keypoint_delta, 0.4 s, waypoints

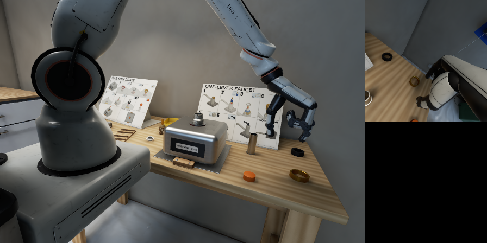R 360 206 580, 0 100 0, 94 0 -34, 47, tips 22 19 177, 21 112 178, 9 62 105, -14 57 94, -31 55 84. Base. Camera 1181, 1 29 96, 100 -5 0

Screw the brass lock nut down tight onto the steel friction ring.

R565536486503502505508499494i500499500m500500500r500500500l500500500 B500500500
